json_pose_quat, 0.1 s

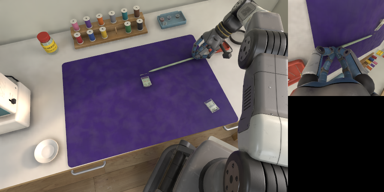R 263 -432 20, 42 35 -83, 89 -1 45, 2, tips 0 -9 121, 4 0 123, 0 6 123, -10 0 122. Camera 184 100 617, 26 -39 -88, -87 -49 -4
{"arm": {"position": [0.263, -0.432, 0.020], "rotation": [0.036, 0.651, 0.703, 0.285], "gripper": 0.002, "thumb": [0.000, -0.009, 0.121], "index": [0.004, 0.000, 0.123], "middle": [0.000, 0.006, 0.123], "ring": [-0.010, 0.000, 0.122]}}

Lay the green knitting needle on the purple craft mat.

{"arm": {"position": [0.263, -0.432, 0.023], "gripper": 0.000, "thumb": [0.000, 0.011, 0.106], "index": [-0.028, 0.000, 0.094], "middle": [0.000, -0.025, 0.095], "ring": [0.021, 0.000, 0.097]}}
